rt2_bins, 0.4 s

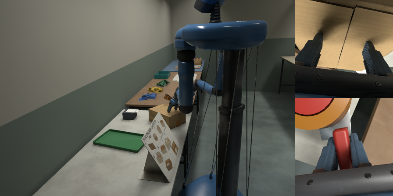R 574 -266 144, 51 38 -78, 86 -31 41, 26. L 458 1 141, 48 0 -88, -1 100 0, 74. Base. Camera -904 1242 850, 77 -56 -30, -60 -80 -7

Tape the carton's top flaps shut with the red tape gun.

0 150 151 162 92 71 203 221 128 128 128 128 128 128 53 128 128 128
